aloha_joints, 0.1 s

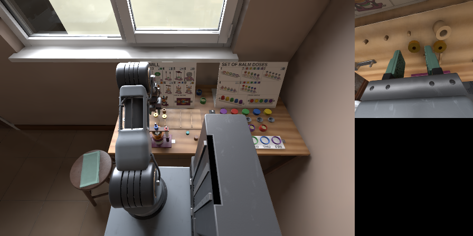R joints 86 57 89 0 35 4, 98 -500 788, 0 0 -100, -100 -1 0, 44. Torso joints 529. Base. Head -89 54. Camera -58 93 1547, 1 -58 -81, -100 -2 0
[1.495, 0.993, 1.548, -0.001, 0.603, 0.065, 0.47, 0.529, 0.000, 0.000, 0.000, -1.550, 0.948]

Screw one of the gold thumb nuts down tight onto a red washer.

[1.495, 1.012, 1.542, -0.001, 0.590, 0.013, 0.47, 0.529, 0.000, 0.000, 0.000, -1.549, 0.948]
